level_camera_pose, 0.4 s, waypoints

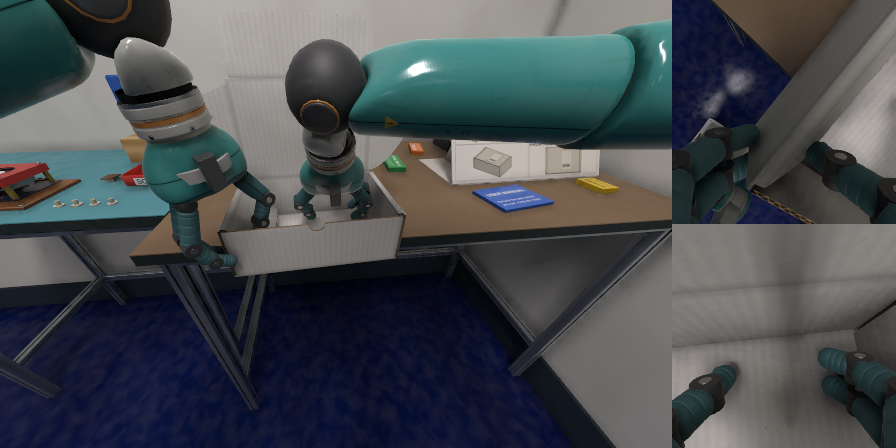R -2 217 355, 3 85 52, 99 -8 8, 62, tips 0 -45 147, 12 33 146, -12 36 147. L -126 191 232, 9 99 14, 69 -17 71, 33, tips 0 25 145, 12 -25 146, -12 -25 146. Base. Head -6 35. Camera 1042, 0 57 82, 100 0 0
R499554339503585552599492508062t500500500i500500500m500500500 L469548308509599514569483571033t500500500i500500500m500500500 B500500500 E500500

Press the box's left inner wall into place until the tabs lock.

R500557338504586551599490508052t500509499i500501500m500498499 L468549307507599515574485565013t500493498i500507498m500505499
